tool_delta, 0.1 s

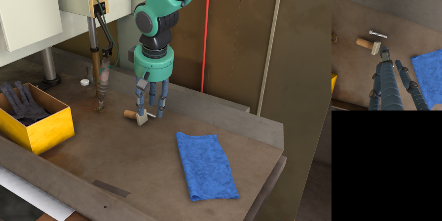R -43 534 848, -7 98 21, 89 -3 45, 46. Camera 610, 0 54 84, 100 0 0

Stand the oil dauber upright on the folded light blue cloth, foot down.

R531492514506499506500
